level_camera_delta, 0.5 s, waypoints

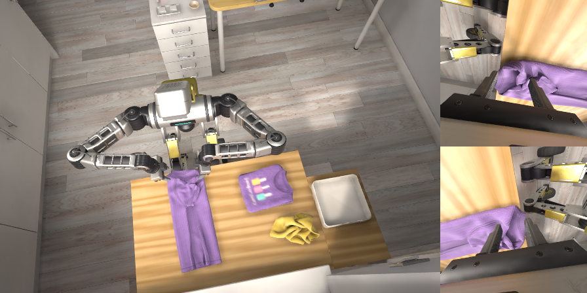R -319 1392 474, 30 95 6, -18 0 98, 50. L -160 1382 485, -30 95 -6, 18 0 -98, 66. Base. Camera 1459, -4 91 40, 100 4 0

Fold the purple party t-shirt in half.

R498523499500500500497 L498526501500500500496 B500500500
